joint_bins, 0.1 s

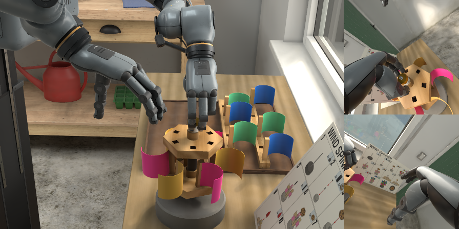R joints 53 123 -59 134 -108 30 -131, 466 -294 379, 22 1 -98, 97 6 22, 96, tips 17 -13 122, 29 106 123, 6 107 125, -18 107 121. L joints 47 38 -58 112 54 -61 12, 512 -55 252, 0 -2 -100, -46 89 -2, 37, tips 16 -20 123, 26 -73 124, 6 -74 124, -13 -40 67. Torso joints 780. Base. Camera 828 -1047 812, -31 83 -47, 93 36 2

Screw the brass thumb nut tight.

128 128 128 128 128 128 128 255 128 128 128 128 128 128 128 128 128 128 128 128 123 117 125 129 92 104 176 99 128 128 128 128 128 128 128 128 128 128 128 128 128 128 128 128
